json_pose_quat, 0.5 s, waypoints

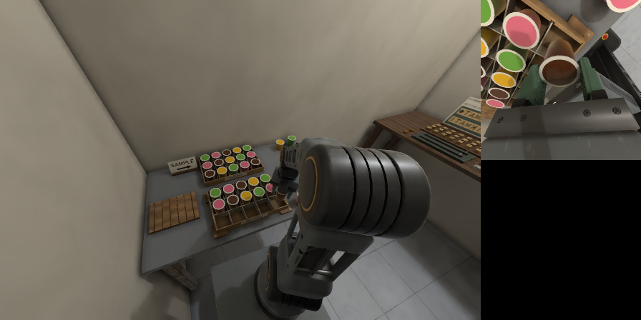R 327 -138 118, 0 0 -100, -68 -73 0, 50. Camera 18 141 662, 68 -22 -70, -31 -95 0
{"arm": {"position": [0.327, -0.138, 0.118], "rotation": [0.002, 0.930, -0.368, 0.002], "gripper": 0.050}}

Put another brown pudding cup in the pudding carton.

{"arm": {"position": [0.325, -0.128, 0.098], "rotation": [0.001, 0.930, -0.368, 0.003], "gripper": 0.048}}
